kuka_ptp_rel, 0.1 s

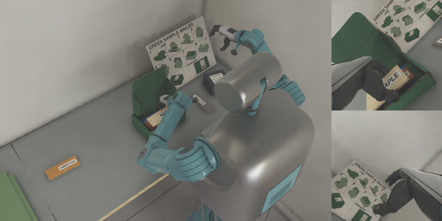R joints 35 41 2 128 34 -85 22, 524 -337 1183, 50 0 -87, 87 0 50, 72, tips 15 4 124, 21 90 125, 4 90 126. L joints 47 8 -61 100 4 -93 61, 491 -5 938, 7 0 -100, -100 1 -7, 49, tips 15 -14 124, 21 -79 125, 4 -79 125. Torso joints 362. Base. Camera -342 675 2181, 51 -41 -75, -62 -78 1

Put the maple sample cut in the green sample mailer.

R: PTP_REL {A1 -0.02, A2 0.01, A3 0.03, A4 0.08, A5 0.01, A6 -0.05, A7 0.03}
L: PTP_REL {A1 0.78, A2 -1.33, A3 0.24, A4 -5.06, A5 0.80, A6 2.76, A7 -1.18}
L: GRIP(34.6)
